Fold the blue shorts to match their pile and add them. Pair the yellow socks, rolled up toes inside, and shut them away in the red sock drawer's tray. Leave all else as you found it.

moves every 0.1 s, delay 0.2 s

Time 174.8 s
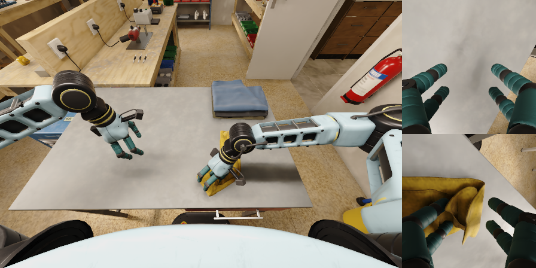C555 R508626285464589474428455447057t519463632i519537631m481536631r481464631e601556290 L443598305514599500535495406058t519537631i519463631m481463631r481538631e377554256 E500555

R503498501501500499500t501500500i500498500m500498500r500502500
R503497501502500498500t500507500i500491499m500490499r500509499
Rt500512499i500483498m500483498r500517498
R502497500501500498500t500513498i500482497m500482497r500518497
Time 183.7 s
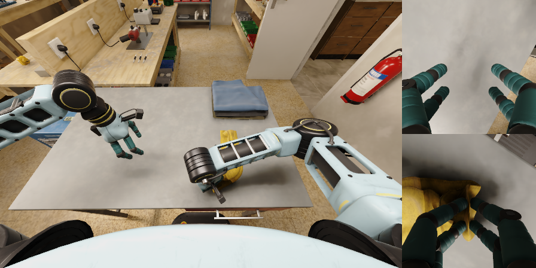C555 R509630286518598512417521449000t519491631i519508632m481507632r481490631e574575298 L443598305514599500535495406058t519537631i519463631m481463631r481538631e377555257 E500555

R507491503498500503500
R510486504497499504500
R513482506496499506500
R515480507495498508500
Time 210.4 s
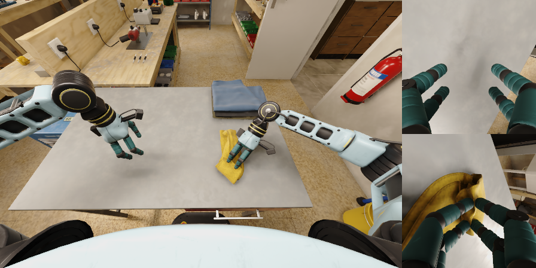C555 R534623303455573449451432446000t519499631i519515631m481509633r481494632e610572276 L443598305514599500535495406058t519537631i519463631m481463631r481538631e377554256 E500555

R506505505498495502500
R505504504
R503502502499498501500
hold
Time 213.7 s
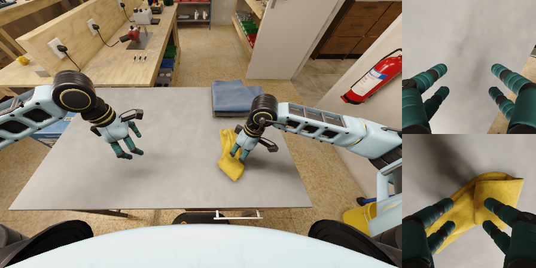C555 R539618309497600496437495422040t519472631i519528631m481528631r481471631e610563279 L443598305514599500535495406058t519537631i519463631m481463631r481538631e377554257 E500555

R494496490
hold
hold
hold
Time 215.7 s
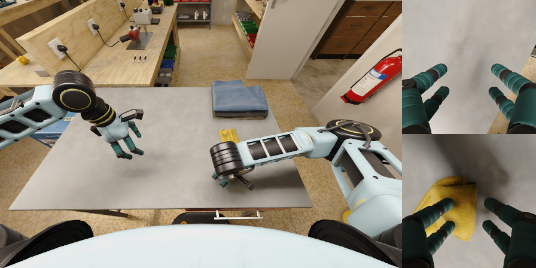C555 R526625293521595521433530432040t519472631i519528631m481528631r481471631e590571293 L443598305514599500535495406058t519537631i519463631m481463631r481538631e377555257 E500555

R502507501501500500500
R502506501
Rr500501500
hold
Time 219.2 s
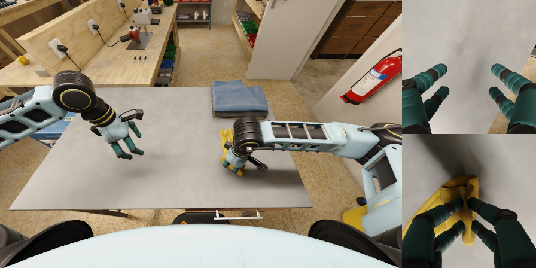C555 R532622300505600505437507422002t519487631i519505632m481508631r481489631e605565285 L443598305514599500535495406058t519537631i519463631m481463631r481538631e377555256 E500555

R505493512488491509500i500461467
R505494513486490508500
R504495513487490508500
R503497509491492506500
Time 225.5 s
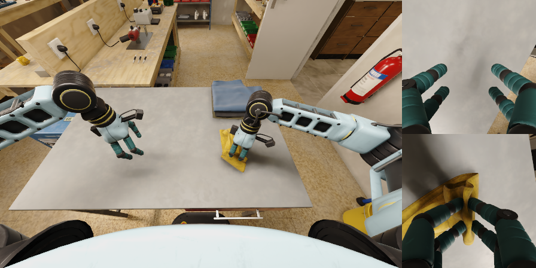C555 R535618307488596476454473415001t519487631i519505632m481508631r481489630e608563282 L443598305514599500535495406058t519537631i519463631m481463631r481538631e377555256 E500555

R501499502491498505500
R501499503489497505500
R501500504488497507500
R502500505487497507500
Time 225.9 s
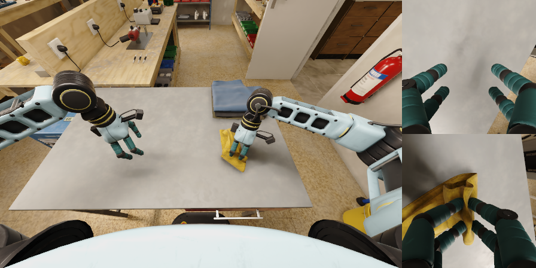C555 R535618308484593467458463417001t519488630i519505632m481508632r481490630e607564283 L443598305514599500535495406058t519537631i519463631m481463631r481538631e377555256 E500555

R502500505486497508500i500461466
R501500505484496508500
R500501505483494508500t499528484
R500501506483493507500
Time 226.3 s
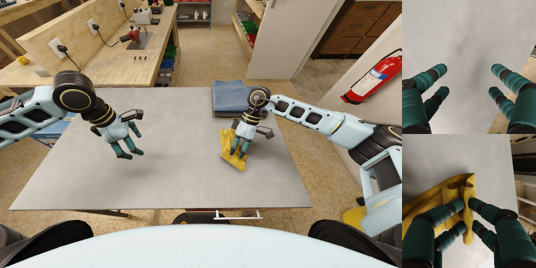C555 R535618309478584450465445424001t519488630i519506632m481508632r481490630e603567285 L443598305514599500535495406058t519537631i519463631m481463631r481538631e377555256 E500555

R500502506484492506500
R500503505484492506500
R499504505484492506500e470505517
R499504506486493505500r500538472e469499519
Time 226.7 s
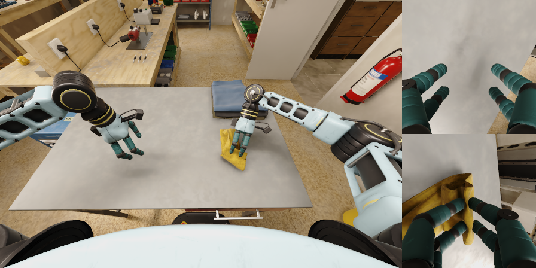C555 R535618311476571434475430433001t519488630i519506632m481509632r481490630e597569289 L443598305514599500535495406058t519537631i519463631m481463631r481538631e377554256 E500555

R499504509489492503500e467497518
R499505511492491502500t500527484e464497516
R498506513496490501500m500459467e460492518
R497507516499490501500e456484518
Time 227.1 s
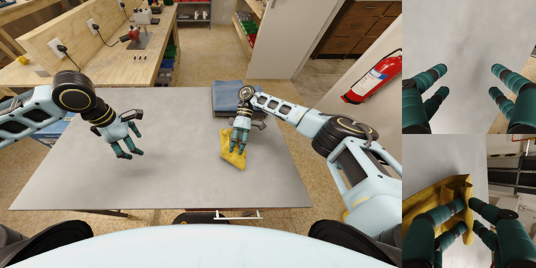C555 R535619313479556420485417446001t519489630i519506632m481509632r481490630e587570294 L443598305514599500535495406058t519537631i519463631m481463631r481538631e377554256 E500555

R498507517502492500500e459484514
R499506516504494499500e464489510
R499506513505495499500e470494506
R500506511505496499500e473496504
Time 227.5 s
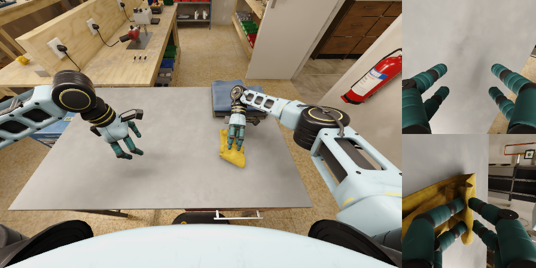C555 R534622320488553416493415448001t519489630i519506632m481509632r481490630e570565301 L443598305514599500535495406058t519537631i519463631m481463631r481538631e377554256 E500555

R500503507504497500500
hold
hold
R501500499
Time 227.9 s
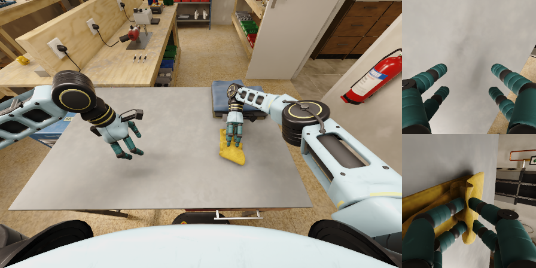C555 R534624324492557418494418444001t519489630i519506632m481509632r481490630e564564302 L443598305514599500535495406058t519537631i519463631m481463631r481538631e377554256 E500555

hold
hold
hold
hold
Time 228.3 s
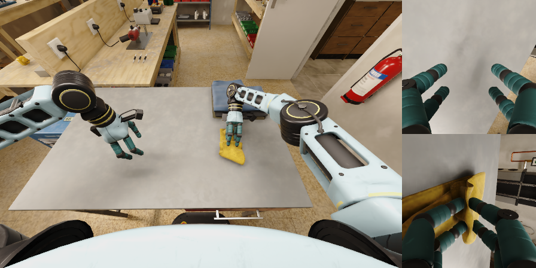C555 R534624324492557419495418443001t519489630i519506632m481509632r481490630e563564302 L443598305514599500535495406058t519537631i519463631m481463631r481538631e377554256 E500555

hold
R501499497
hold
R502499497
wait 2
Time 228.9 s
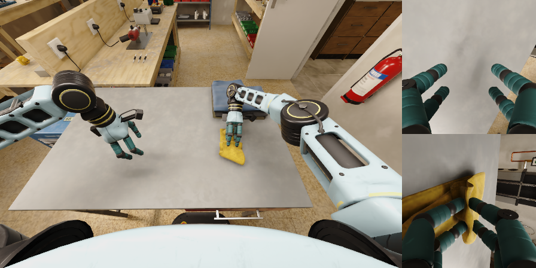C555 R534624324492557419495418443001t519489630i519506632m481509632r481490630e564564302 L443598305514599500535495406058t519537631i519463631m481463631r481538631e377554256 E500555

hold
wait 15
R501499499501500500500
R501499500506500499500t499522488i500466473m500464474r500533478
R501499502512500499500t499506496i500488490m500486490r500512493
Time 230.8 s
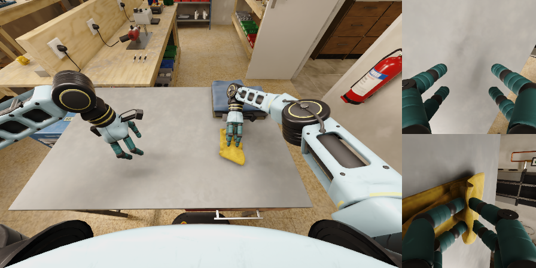C555 R534624324492558419495418443001t519489630i519506632m481509632r481490630e564564302 L443598305514599500535495406058t519537631i519463631m481463631r481538631e377554256 E500555

R501499503516500498500t499487501i500516499m500513499r500487501
R502498504519500498500t500481501i500524499m500521499r500479501
R501498504521500498500t500479502i500527500m500524500r500477501
R501497504522500499500t500489501i500516500m500515500r500486500
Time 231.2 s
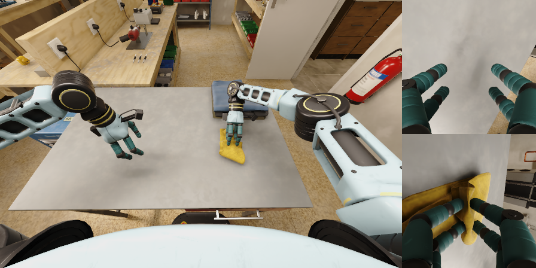C555 R534624325494568427493427432013t518483630i519512630m481514631r481485630e570559302 L443598305514599500535495406058t519537631i519463631m481463631r481538631e377554256 E500555

R501497504522500499500t500498500i500506500m500505500r500495500
R502497505522500498500i500500501
R501496504523500498500t500503499i500495499m500494499r500506499
R501495503522500498500t500507499i500487498m500487498r500513498
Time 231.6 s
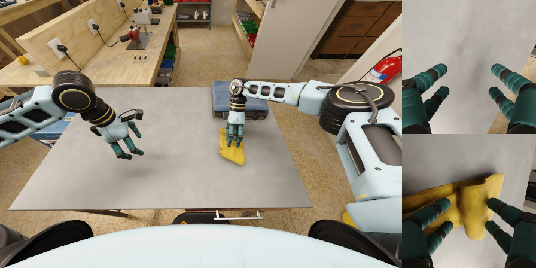C555 R534624327495585448492448415047t519468631i519532631m481532631r481468631e581551300 L443598305514599500535495406058t519537631i519463631m481463631r481538631e377554256 E500555

R501493501517501499500t500510498i500484496m500484496r500516496
R501492500511501499500t500498501i500504501m500504501r500496501
R501491499509502499500i500509502
R501489499510503499500
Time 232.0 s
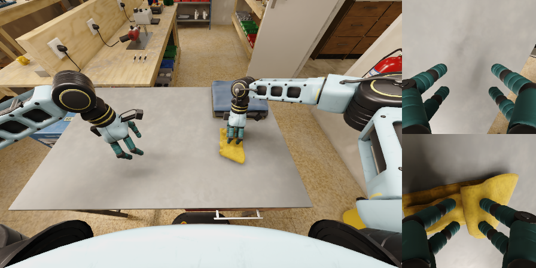C555 R535622329497595470491470405027t519476630i519520629m481519629r481481629e589544297 L443598305514599500535495406058t519537631i519463631m481463631r481538631e377554256 E500555

R501486498512504499500
R501484496514505498500
R501485490514507497500e513480488
R501487484514508497500
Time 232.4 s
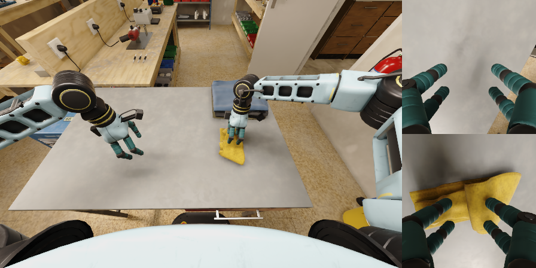C555 R535618329498598483487483402044t518470631i519530631m481530631r481470631e593540294 L443598305514599500535495406058t519537631i519463631m481463631r481538631e377554256 E500555

R500489480513508498500
R500491478511506498500
R500494480508505499500
R500496483505503499500
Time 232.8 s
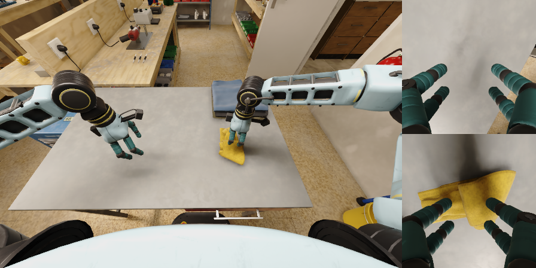C555 R535614325500600500478500403044t518470631i519530631m481530631r481470631e597533290 L443598305514599500535495406058t519537631i519463631m481463631r481538631e377554256 E500555

R501498490503502499500
hold
hold
hold
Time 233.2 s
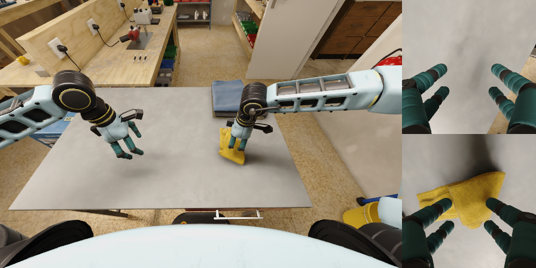C555 R535613320501600507474507404044t518470631i519530631m481530631r481470631e600531288 L443598305514599500535495406058t519537631i519463631m481463631r481538631e377554257 E500555

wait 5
R499501496501500500500
R498502492502500499500
R497503488503501499500
R497504485504501499500
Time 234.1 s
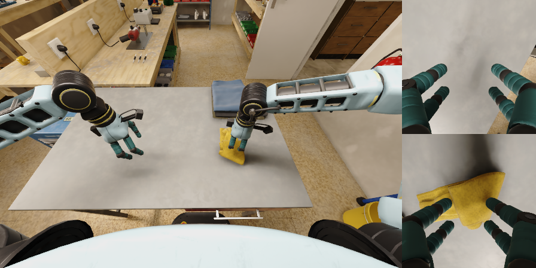C555 R535613320502600507474507404044t519470631i519530631m481530631r481470631e600530287 L443598305514599500535495406058t519537631i519463631m481463631r481538631e377554256 E500555

R497507482505501499500
R496510481507501498500
R496513481508501498500e490499506
R495515483508501498500e488499508
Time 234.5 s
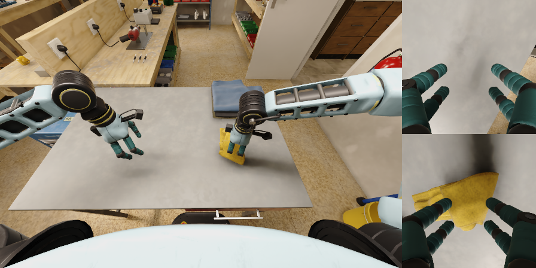C555 R534614315503599512473512404044t518470631i519530631m481530631r481470631e599530288 L443598305514599500535495406058t519537631i519463631m481463631r481538631e377554256 E500555

R496518486507501498500
R497520490507502498500
R498520493
R499518496503501499500
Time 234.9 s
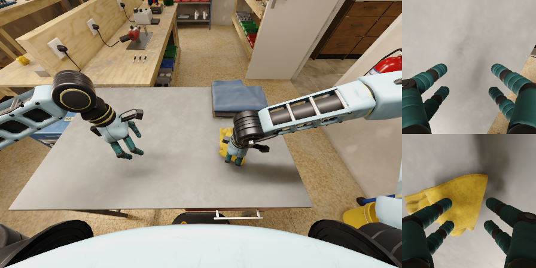C555 R532621309507597522472523407044t519470631i519530631m481530631r481470631e595531291 L443598305514599500535495406058t519537631i519463631m481463631r481538631e377555257 E500555

R501515498502500500500
R501512500
R501509500501500500500
R501507500
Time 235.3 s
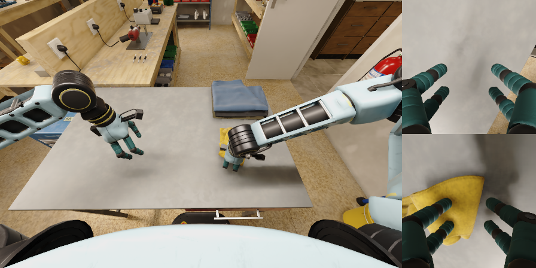C555 R532626308508596525471527408044t518470631i519530631m481530631r481470631e592533293 L443598305514599500535495406058t519537631i519463631m481463631r481538631e377554256 E500555

R501505500
hold
hold
Rm500501500
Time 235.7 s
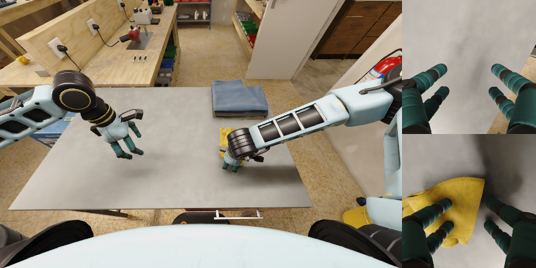C555 R532629309508596526471527408044t518470631i519530631m481530631r481469631e592535294 L443598305514599500535495406058t519537631i519463631m481463631r481538631e377554257 E500555

Ri500501500
hold
Rm500502500
Rt500503499i500499500m500499500r500502499
R501502501t500505500i500496500m500496500r500505500
R502502502t500505500
R502502503t500505500i500496500m500496500r500504500e505507499
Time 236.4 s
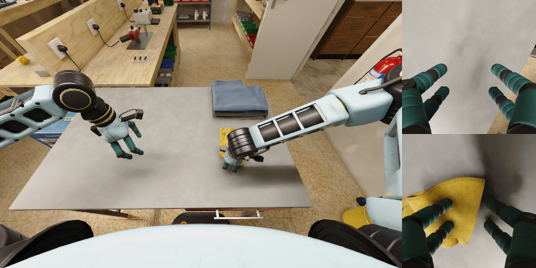C555 R532629309508596526471527408042t518471631i519530631m481530631r481470631e592535294 L443598305514599500535495406058t519537631i519463631m481463631r481538631e377555257 E500555

R502502503t500505500i500496500m500496500r500505500e506510499
R502502503t500505500i500496500m500496500r500505500e506510499
R502502503t500505500i500496500m500496500r500505500e502506500
R502502502t500505500i500496500m500496500r500505500
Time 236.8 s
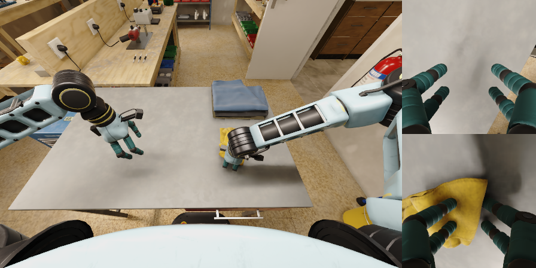C555 R532629310508596526471527408030t518478631i519524631m481524631r481475631e594537294 L443598305514599500535495406058t519537631i519463631m481463631r481538631e377554257 E500555

R502503503t500505500i500496500m500496500r500505500
R502503503t500505500i500496500m500496500
R502503503t500506499i500496500m500496500r500504500
R502502503t500506499i500496500m500496500r500504500
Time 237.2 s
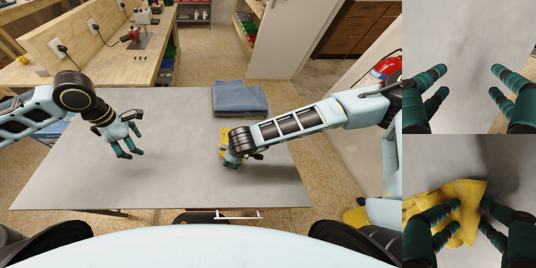C555 R533630311508596527471528408022t518482631i519521631m481520631r481479631e594538294 L443598305514599500535495406058t519537631i519463631m481463631r481538631e377555257 E500555

R502502503t500505500i500496501m500496501r500504501
R502502503t500505500i500501500m500501500r500499500
R502502503t500505500
R502502502t500506500
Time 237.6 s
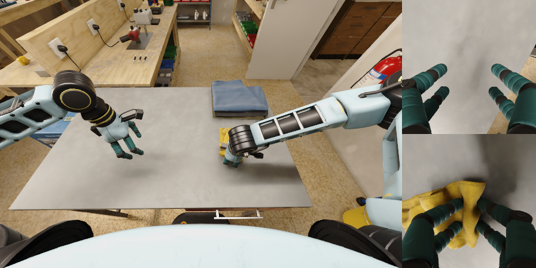C555 R533630313508596527471528408015t518487631i519518631m481517631r481483631e594538294 L443598305514599500535495406058t519537631i519463631m481463631r481538631e377555257 E500555

Rt500506500r500497501
R502501500499500500500t500508496i500488496m500488496r500508498
R501501500497499501500t500518490i500471487m500472487r500525489
R501500499495499502500t500526483i500459476m500461476r500536478
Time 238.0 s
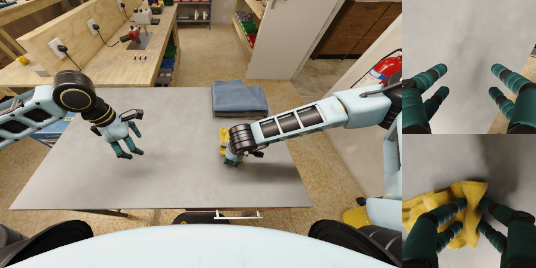C555 R533629313508596527472528408012t518491632i519520631m481518630r481484629e595538293 L443598305514599500535495406058t519537631i519463631m481463631r481538631e377555257 E500555

R501499499494499502500t500524484i500463476m500466477r500533478
R501498498494499502500
R501498498493499502500
R501497497492499502500
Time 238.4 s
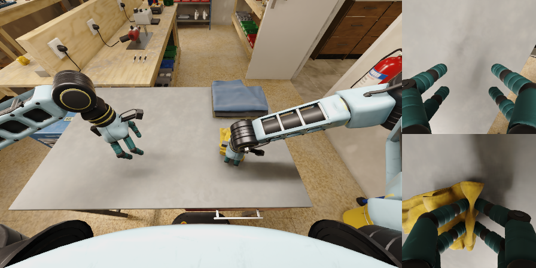C555 R533629313506597522472523407003t518494629i519513629m481510628r481490628e596538293 L443598305514599500535495406058t519537631i519463631m481463631r481538631e377555257 E500555

R500496497491498502500
R500495496490498503500
R500495496490498504500
R501494495488497504500
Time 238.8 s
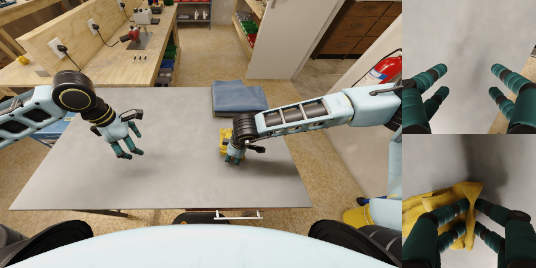C555 R533628312504599512474513404003t518495629i519514629m481510628r481490628e597538291 L443598305514599500535495406058t519537631i519463631m481463631r481538631e377554256 E500555

R501494494487497504500
R501493493486496503500
R501493491485496503500
R501493490484496504500
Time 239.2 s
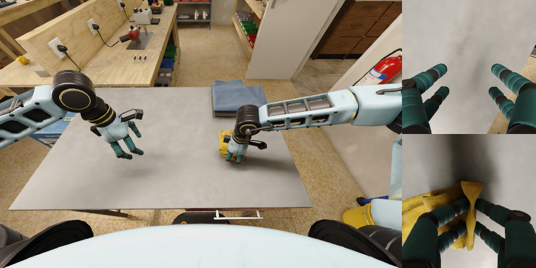C555 R533626310499600498476498403002t518495629i519514629m481510628r481491628e599538290 L443598305514599500535495406058t519537631i519463631m481463631r481538631e377554256 E500555

R501493489483496504500
R501492490482496504500
R501491492481495503500e494503505
R501491494481495503500
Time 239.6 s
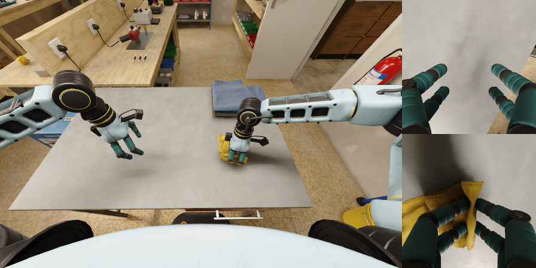C555 R533623307496598479482478404002t519495629i519514629m481510629r481491628e600540290 L443598305514599500535495406058t519537631i519463631m481463631r481538631e377554256 E500555

R500490496481495503500
R500492497486497502500
hold
hold
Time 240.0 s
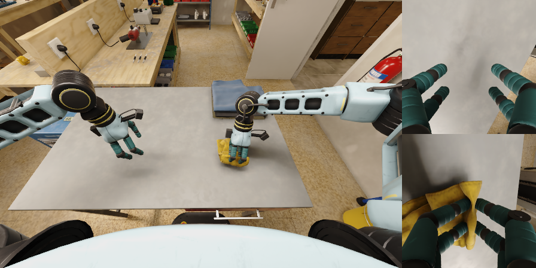C555 R533619304495589455489455412002t519495629i519514629m481511629r481491628e597542292 L443598305514599500535495406058t519537631i519463631m481463631r481538631e377554256 E500555

R501499499499500500500
hold
hold
R500500498498500501500
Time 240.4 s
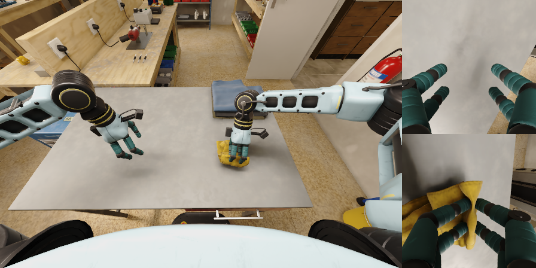C555 R533619304495588453489453413002t519495629i519514629m481511629r481491628e597542292 L443598305514599500535495406058t519537631i519463631m481463631r481538631e377554256 E500555

R499499497496501501500
R498499496495502502500
R497498496494502502500
R497498496492503502500
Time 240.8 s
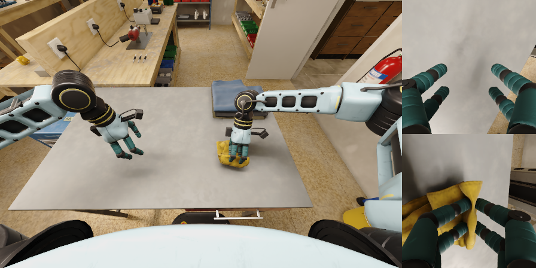C555 R533619304494586450489450414002t519495629i519514629m481511629r481491628e597543292 L443598305514599500535495406058t519537631i519463631m481463631r481538631e377554256 E500555

R496498495491503502500
R496498495489503502500
R495498494488504503500
R494498493486505503500
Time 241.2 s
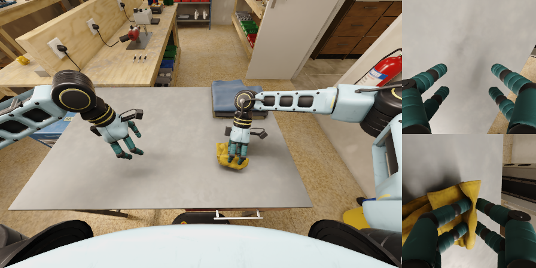C555 R532618302490581443487442420002t519496628i519514630m481511629r481492627e596545293 L443598305514599500535495406058t519537631i519463631m481463631r481538631e377554256 E500555

R494498492484505504500t500522486
R494497492482505504500
R493497492481506504500
R492497491481506505500i500463475r500529480
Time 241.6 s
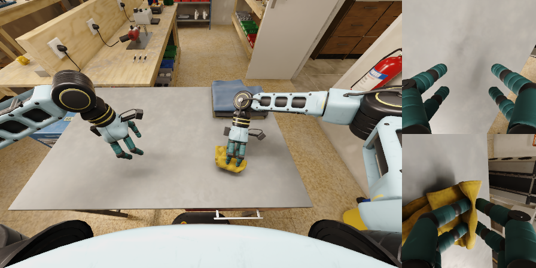C555 R530617300484569430486428432002t519496628i519514630m481511629r481492627e594549294 L443598305514599500535495406058t519537631i519463631m481463631r481538631e377554256 E500555

R493498491481507506500
R493499491481507506500
R493499491481507507500
R493499491482506507500
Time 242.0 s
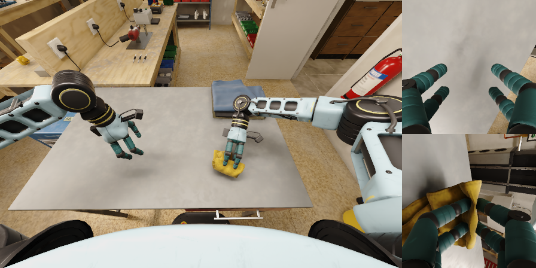C555 R527616297474550417486414452002t519496628i519515630m481511629r481492627e592555295 L443598305514599500535495406058t519537631i519463631m481463631r481538631e377554256 E500555

R494499492484506507500
R495499492485506506500
R495499492486505505500m500465475
R496499493488504505500
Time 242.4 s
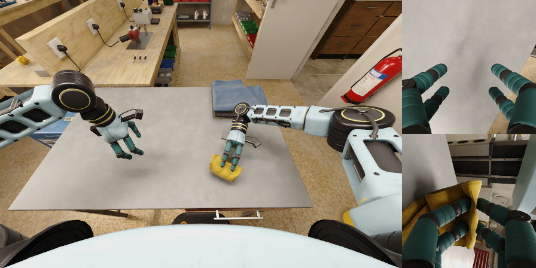C555 R524615294465529411491404472002t519496628i519515630m481512630r481493627e591562295 L443598305514599500535495406058t519537631i519463631m481463631r481538631e377554256 E500555

R497499494490504504500
R497499496491504504500
R498499496492503503500
R498500496494502503500
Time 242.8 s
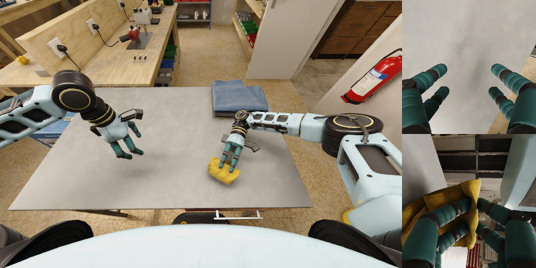C555 R522615292458513410495401488002t519496628i519515630m481512630r481493627e590568294 L443598305514599500535495406058t519537631i519463631m481463631r481538631e377554256 E500555

R498500496495502502500
hold
hold
hold
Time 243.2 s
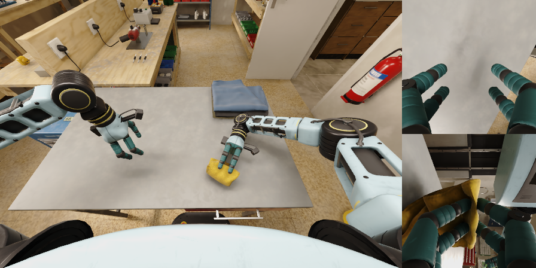C555 R521614291456506410498400495002t519496628i519515630m481512630r481493627e590570293 L443598305514599500535495406058t519537631i519463631m481463631r481538631e377554256 E500555

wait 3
R499503501500499500500
R497506504500498500500
R495509506501496500500
R495510508502495499500
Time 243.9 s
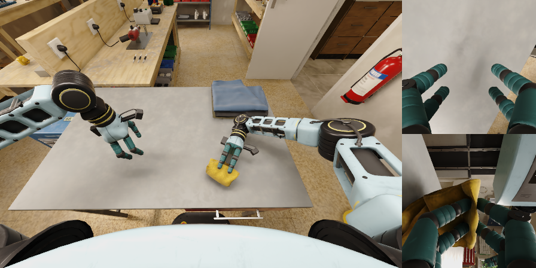C555 R521615291456506410498400495002t519496628i519515630m481512630r481493627e589570293 L443598305514599500535495406058t519537631i519463631m481463631r481538631e377554256 E500555

R497509509504496498500
R499507510506497497500
R501505511509497496500
R501504512510496496500
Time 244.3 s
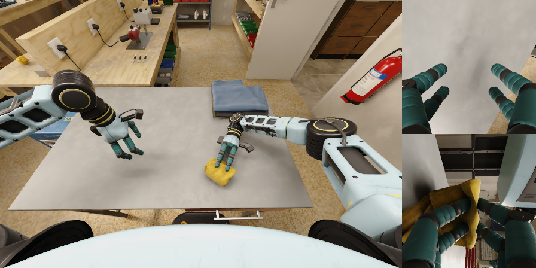C555 R520619295461509408497400492002t519496628i519515630m481512630r481493627e583572295 L443598305514599500535495406058t519537631i519463631m481463631r481538631e377554256 E500555

R502505513511496496500
R502504512512497496500
R502504511512498495500
R502503509512498495500
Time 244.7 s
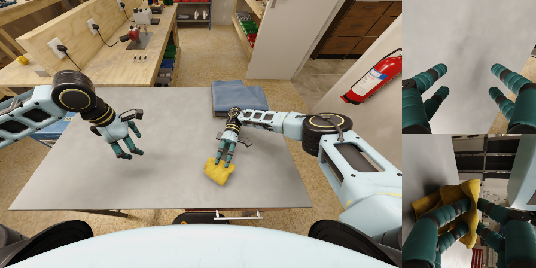C555 R520621299466521408493402480002t519496628i519515630m481512630r481493627e580570297 L443598305514599500535495406058t519537631i519463631m481463631r481538631e377554256 E500555

R502503508511498496500e497486504
R502503506510498497500e499487503
R502502505509499497500
R501501503507499497500
